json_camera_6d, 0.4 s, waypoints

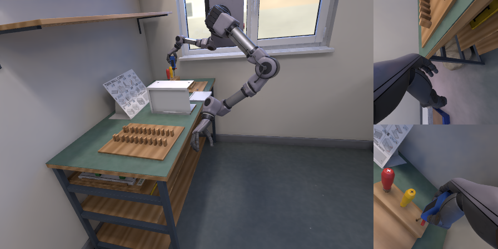R -135 -597 1970, 9 87 48, -99 5 9, 36, tips 15 21 124, 23 72 125, 5 72 126, -13 71 122, -32 67 110. L 88 115 1047, 30 95 -8, 94 -28 17, 65, tips 15 -6 124, 24 -87 125, 5 -87 125, -14 -86 122, -36 -87 109. Base. Camera 1417, -11 -88 -47
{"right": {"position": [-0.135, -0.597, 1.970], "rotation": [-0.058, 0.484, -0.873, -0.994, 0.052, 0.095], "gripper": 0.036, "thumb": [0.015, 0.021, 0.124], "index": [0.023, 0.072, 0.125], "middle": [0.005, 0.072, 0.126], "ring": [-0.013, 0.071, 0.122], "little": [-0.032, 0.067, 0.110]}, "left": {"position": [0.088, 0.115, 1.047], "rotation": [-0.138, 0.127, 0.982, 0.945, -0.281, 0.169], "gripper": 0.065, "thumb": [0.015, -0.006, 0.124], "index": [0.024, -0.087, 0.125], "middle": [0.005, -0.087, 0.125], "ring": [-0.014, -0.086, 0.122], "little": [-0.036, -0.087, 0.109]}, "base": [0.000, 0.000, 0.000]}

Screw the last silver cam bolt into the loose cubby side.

{"right": {"position": [-0.149, -0.706, 1.913], "rotation": [-0.057, 0.483, -0.874, -0.994, 0.051, 0.094], "gripper": 0.021, "thumb": [0.019, 0.060, 0.110], "index": [0.021, 0.050, 0.119], "middle": [0.005, 0.058, 0.121], "ring": [-0.012, 0.064, 0.120], "little": [-0.032, 0.067, 0.110]}, "left": {"position": [0.087, 0.115, 1.048], "rotation": [-0.138, 0.127, 0.982, 0.945, -0.280, 0.169], "gripper": 0.065, "thumb": [0.015, -0.007, 0.124], "index": [0.024, -0.087, 0.125], "middle": [0.005, -0.087, 0.125], "ring": [-0.014, -0.087, 0.122], "little": [-0.037, -0.087, 0.109]}, "base": [0.000, 0.000, 0.000]}
